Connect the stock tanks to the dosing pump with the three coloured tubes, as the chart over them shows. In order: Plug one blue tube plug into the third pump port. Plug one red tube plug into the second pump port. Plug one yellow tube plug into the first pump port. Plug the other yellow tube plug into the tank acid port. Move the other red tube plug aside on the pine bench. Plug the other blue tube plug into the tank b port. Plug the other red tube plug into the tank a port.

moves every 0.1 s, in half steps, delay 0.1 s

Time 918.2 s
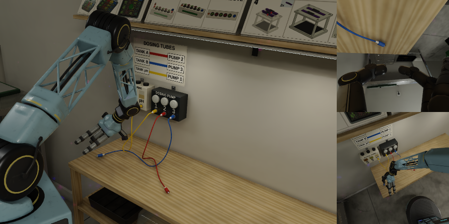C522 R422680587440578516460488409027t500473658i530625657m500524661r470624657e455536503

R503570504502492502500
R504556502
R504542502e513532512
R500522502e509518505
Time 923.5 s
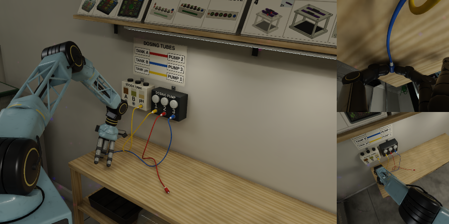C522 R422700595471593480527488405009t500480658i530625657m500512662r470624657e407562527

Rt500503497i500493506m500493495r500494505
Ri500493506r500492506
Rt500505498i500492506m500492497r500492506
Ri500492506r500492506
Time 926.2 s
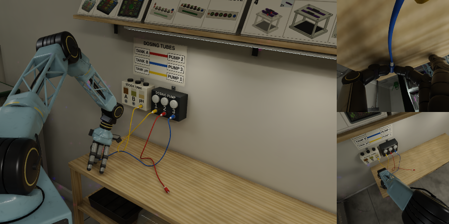C522 R417699577468590472537485409008t500481658i530599674m500512660r470597675e405554524

Rt500503499i500503498m500495498r500506497
Rm500494497
Ri500500499r500502500
Ri500498501r500498501
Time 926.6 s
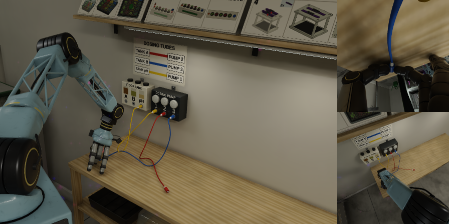C522 R417699577468590471537484409008t500481658i530601673m500512661r470602673e405554524

Rt500502499i500499501m500497499r500498501
R498500500t500500499i500501500m500501500r500499500
Rt500499500i500501500r500501499
hold
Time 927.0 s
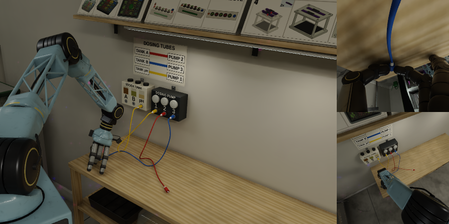C522 R417699577468590471538484409008t500481658i530601673m500512661r470600674e405554524

Rt500498500m500502500
Rt500497500i500499500m500503500
Rt500494500i500504498m500507500r500505498
Rt500492501i500506496m500511500r500512493
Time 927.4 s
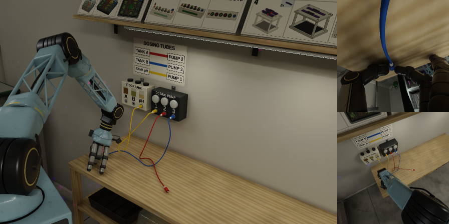C522 R417699577468590471538484409014t500478658i530602673m500515661r470601673e405554524

Rt500494500i500516490r500515491
Rt500497500i500516489r500515489
Rt500501500i500513491r500512491
Rt500501500i500510493r500509493
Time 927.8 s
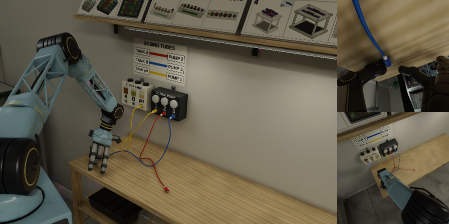C522 R417699577468590471537484409028t500473658i530618662m500524661r470618662e405554524

Ri500506495m500500499
R502500500r500503498
R504500500499502506500i500502498r500501499
R510498503496502516500
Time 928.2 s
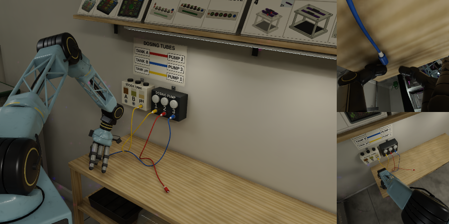C522 R417699578466590471537485408027t500474658i530624657m500524660r470624657e406555524

R514498504495502522500
R516500504495504524500
R512498503495504522500
R512498503496502520500
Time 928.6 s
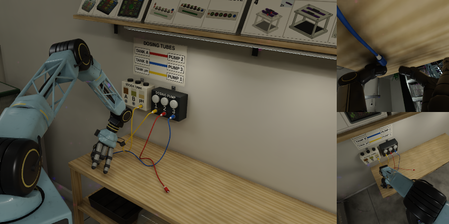C522 R419699578452582469538487408027t500474658i530624657m500524660r470624657e417560526

R508498503498502514500
hold
R500500498500500502500
hold
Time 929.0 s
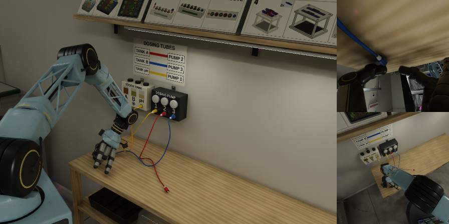C522 R420698579447579468538488408027t500474658i530624657m500524660r470624657e421563526

hold
hold
R500482500500498496500
R502470502503494494500
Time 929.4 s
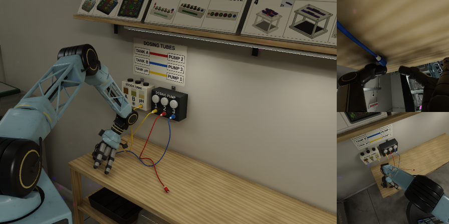C522 R420698579448579468538488408027t500474658i530624657m500524660r470624657e421562526

R505474507503484494500
R510488513503472494500
R512498520503466494500e470528512
R512500520502464496500e460538515
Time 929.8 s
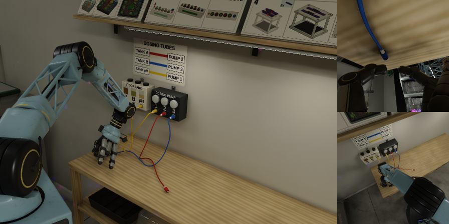C522 R422694581458582461554488416027t500474658i530624657m500524660r470624657e416563527

R517500522502464496500e460546517
R521500529502468496500e466552518
R521500529500474498500e474552513
R517500522500482500500e480548512
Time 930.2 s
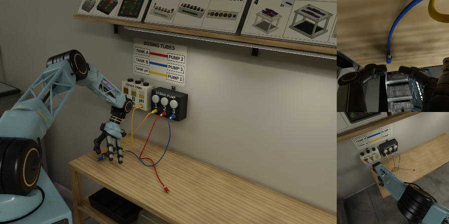C522 R427694587470583453572488431027t500474658i530624657m500524660r470624657e409573530

R508500513500492500500
hold
R502500500
hold
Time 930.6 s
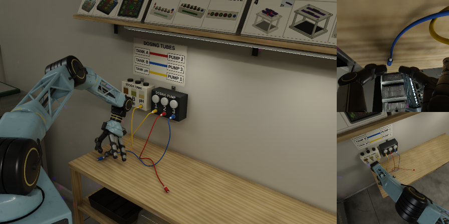C522 R428694589471583452574488434027t500474658i530624657m500524660r470624657e408577531

hold
hold
R500500498
R498504498500502500500
R498508498500506500500
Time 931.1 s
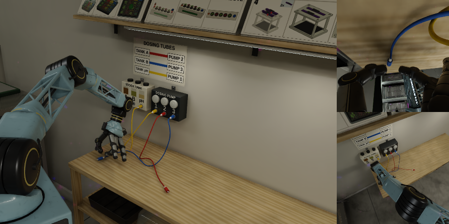C522 R428694589471583452574488434027t500474658i530624657m500524660r470624657e408577531

R498510500
R498510500500504500500
R498510498
R500510498
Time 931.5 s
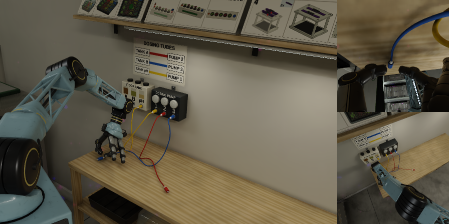C522 R427697588470583453572488431027t500474658i530624657m500524660r470624657e408578531

R502510500
R502510500
R500510498
R500510498
